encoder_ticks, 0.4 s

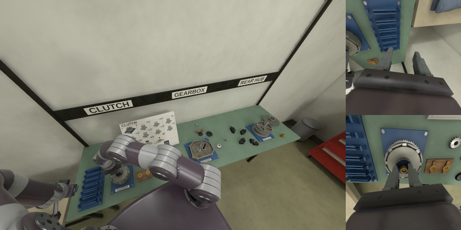R joints -45 63 18 60 0 39 -137, 411 166 99, -1 -1 -100, 5 -100 1, 26. L joints 30 18 35 119 0 -20 -51, 385 378 205, 40 23 -88, 27 89 36, 54. Torso joints 835. Base. Camera 14 -35 904, 61 -33 -72, -47 -88 0
1533,2767,2249,2736,2046,2496,484,26,2389,2258,2445,3401,2053,1819,1472,54,835,0,0,2048

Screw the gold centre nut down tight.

1533,2769,2240,2747,2047,2492,496,0,2390,2258,2445,3401,2051,1819,1473,54,835,0,0,2048
